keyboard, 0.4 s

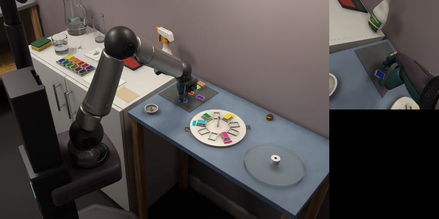R 76 969 1312, 0 100 0, 27 0 96, 31, tips 15 24 124, 24 69 126, 7 70 125, -10 40 66, -22 39 60. Base. Camera 1006, 0 62 78, 100 0 0

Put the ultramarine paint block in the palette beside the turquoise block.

> f13 x9 thumb 1 4 0 index 0 -6 0 middle 0 -4 0
